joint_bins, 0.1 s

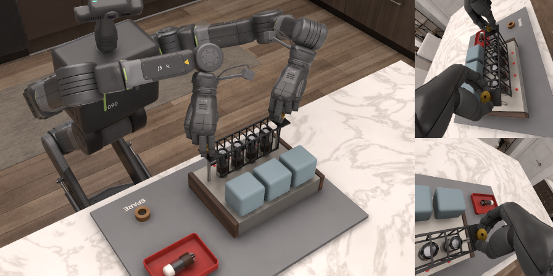R joints 136 3 -102 74 94 -105 108, 528 -12 187, 0 0 -100, 69 -72 0, 17, tips 13 30 124, 24 62 125, 6 62 125, -10 41 57, -22 41 52. L joints 119 44 -82 71 120 -86 -36, 551 217 188, 0 0 -100, -34 94 0, 17, tips 16 -30 124, 24 -62 125, 5 -61 126, -9 -40 58, -21 -40 53. Torso joints 198. Base. Camera 1252 -612 1076, -57 47 -67, 64 77 -1

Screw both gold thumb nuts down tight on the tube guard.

127 126 128 124 130 123 134 6 129 129 127 128 128 128 128 128 128 128 128 128 128 128 128 128 125 128 123 131 123 119 6 127 128 128 128 128 128 128 128 128 127 128 128 128 128 128 128 128 128 128
